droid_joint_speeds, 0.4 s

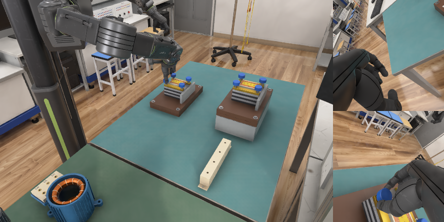R joints 90 52 -115 108 114 -38 -53, 435 -133 110, -1 0 -100, 0 100 0, 10, tips 13 24 105, 14 55 105, 5 38 59, -8 34 53, -17 33 48. L joints 102 82 -115 125 65 -44 30, 454 289 181, 0 0 -100, -93 38 0, 16, tips 14 -20 90, 14 -59 92, 5 -36 62, -8 -34 55, -18 -33 50. Torso joints 740. Base. Camera 354 -1074 617, 7 81 -58, 99 -11 -3

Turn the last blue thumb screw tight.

[0.00, 0.00, 0.00, 0.00, 0.00, 0.00, 0.00, 0.79, -0.020, -0.065, 0.018, -0.005, 0.061, 0.016, 0.000, 0.000, 0.000, 0.000, 0.000, 0.000, 0.000, 0.000, 0.000, 0.00, 0.00, 0.00, 0.00, 0.00, 0.00, 0.00, 0.81, 0.000, 0.000, 0.000, 0.000, 0.000, 0.000, 0.000, 0.000, 0.000, 0.000, 0.000, 0.000, 0.000, 0.000, 0.000, 0.000, 0.000, 0.000, 0.000]
